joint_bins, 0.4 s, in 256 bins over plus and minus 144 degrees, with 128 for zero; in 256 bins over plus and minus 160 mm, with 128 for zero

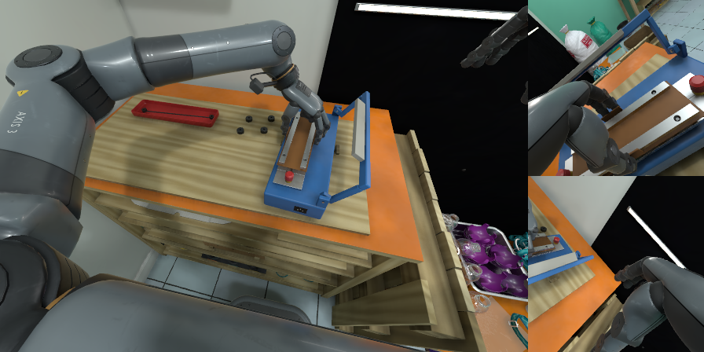R joints 46 92 -9 118 95 -84 28, 522 -303 320, 0 0 -100, 97 26 0, 96, tips 17 -13 122, 29 106 123, 6 107 125, -18 107 121. L joints 85 52 -71 95 120 -62 -41, 554 -3 118, -2 0 -100, 11 99 0, 71, tips 16 -3 124, 28 -91 125, 6 -91 124, -13 -42 57. Torso joints 595. Base. Camera 123 14 482, 59 12 -80, 19 -98 0

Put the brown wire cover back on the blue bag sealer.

128 128 128 128 128 128 128 255 128 128 128 128 128 128 128 128 128 128 128 128 127 128 128 128 127 129 128 149 128 128 128 128 128 128 128 128 128 128 128 128 128 128 128 128
